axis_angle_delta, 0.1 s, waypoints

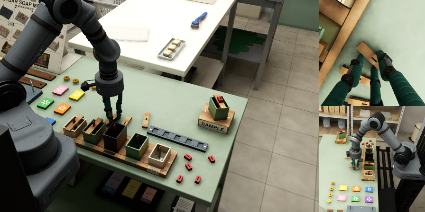R 459 8 20, 1 0 -100, 22 98 0, 30. Base. Camera -326 -527 847, 71 31 -63, 42 -91 3

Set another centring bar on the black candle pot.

position: -0.8 -0.6 7.0; rotation: -0.78 0.62 -0.07 0.4; gripper: 0.1
base: 0.0 0.0 0.0
